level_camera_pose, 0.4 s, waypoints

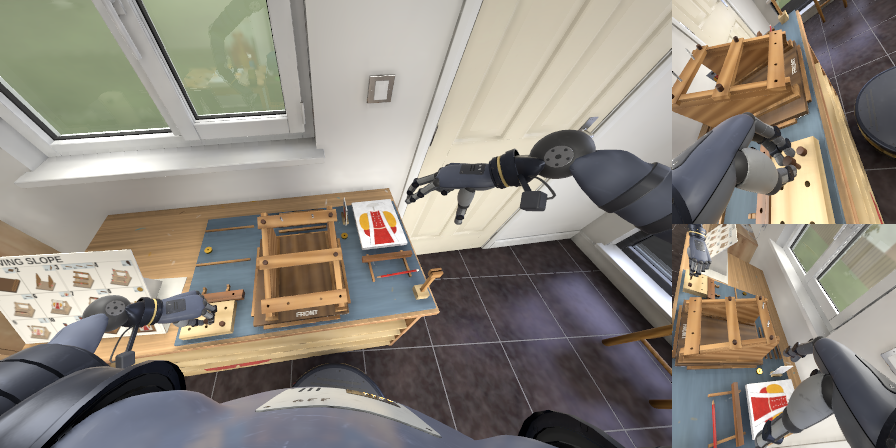R 227 388 348, -12 99 6, -87 -14 47, 96, tips 15 -12 123, 24 106 124, 7 107 125, -10 40 66, -22 39 60. L -379 681 177, -1 100 2, -90 0 -44, 6, tips 16 -37 124, 24 -60 125, 6 -57 125, -10 -40 61, -21 -40 55. Base. Head 6 52. Camera 1559, 0 79 61, 100 0 0
R557597337488599506413486547096t500500500i500500500m500500500r500500500l500500500 L405670294499600502410500456006t500500500i500500500m500500500r500500500l500500500 B500500500 E500500

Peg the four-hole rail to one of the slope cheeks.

L427662297497600508406500466000t500491497i499505499m500504498r500500497l500500498
